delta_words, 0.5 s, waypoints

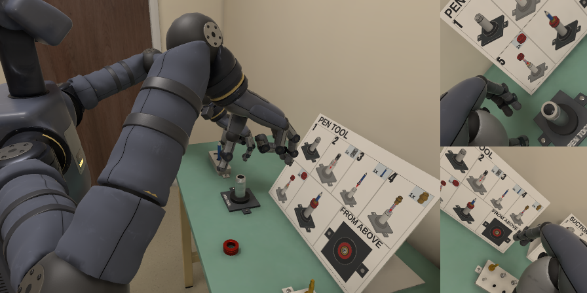R 62 241 455, 0 100 0, 95 0 31, 96, tips 15 -12 123, 23 106 124, 6 106 125, -10 40 66, -22 39 60. L 54 427 834, 0 100 0, -100 0 0, 35, tips 15 -22 124, 24 -72 126, 6 -71 125, -10 -41 61, -22 -40 55. Base. Camera 564, 0 43 90, 100 -1 0

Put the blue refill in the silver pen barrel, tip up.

R away 1 tipaway 0t500500500i500500500m500500500r500500500l500500500 L left 52 up 3 away 181 tipaway 0 open 1t500501500i500500500m501499500r500501505l500501504 B500500500
